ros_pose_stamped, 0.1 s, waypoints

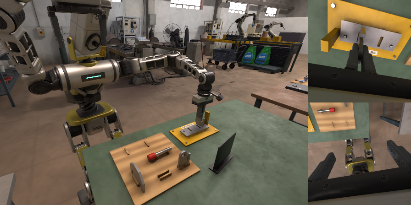R 391 -98 491, 0 0 -100, 0 -100 0, 110. L 482 421 103, 0 0 -100, -14 -99 0, 8. Base. Camera 891 -241 534, -70 57 -44, 63 78 2
right_pose: {position: {x: 0.3915, y: -0.0982, z: 0.4906}, orientation: {x: -1.000, y: 0.001, z: 0.000, w: 0.000}}
right_gripper: {position: 0.1100}
left_pose: {position: {x: 0.4817, y: 0.4210, z: 0.1026}, orientation: {x: 0.998, y: -0.069, z: -0.001, w: 0.002}}
left_gripper: {position: 0.0080}
base: {forward: 0.0000, left: 0.0000, turn_left: 0.000}

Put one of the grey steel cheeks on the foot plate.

right_pose: {position: {x: 0.3920, y: -0.0986, z: 0.4913}, orientation: {x: -1.000, y: 0.001, z: -0.001, w: 0.000}}
left_pose: {position: {x: 0.4818, y: 0.4220, z: 0.0975}, orientation: {x: 0.998, y: -0.069, z: -0.001, w: 0.002}}
left_gripper: {position: 0.0001}
base: {forward: -0.0009, left: 0.0000, turn_left: 0.000}
